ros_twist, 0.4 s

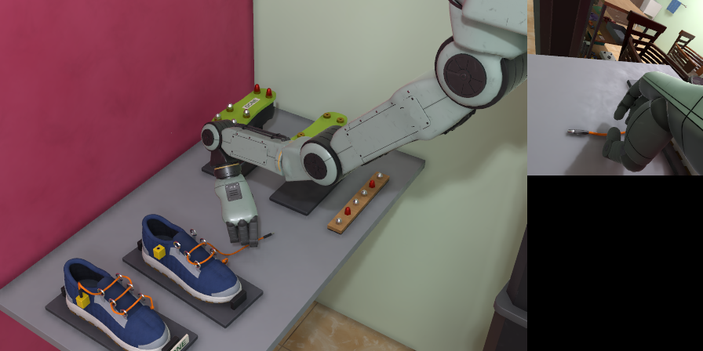R 551 10 825, -9 -10 -99, -77 64 1, 6, tips 22 38 129, 24 74 131, 8 53 90, -14 49 79. Base. Camera -249 897 1928, 52 -60 -61, -76 -65 -1

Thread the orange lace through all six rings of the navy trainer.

twist: {linear: {x: -0.003, y: -0.066, z: -0.013}, angular: {x: -0.03, y: 0.03, z: 0.74}}
gripper: {position: 0.007}
thumb: {thumb_x: 0.000, thumb_y: 0.000, thumb_z: 0.000}
index: {index_x: 0.000, index_y: 0.000, index_z: 0.000}
middle: {middle_x: 0.000, middle_y: 0.000, middle_z: 0.000}
ring: {ring_x: 0.000, ring_y: 0.000, ring_z: 0.000}
cmd_vel: {linear: {x: 0.000, y: 0.000}, angular: {z: 0.000}}
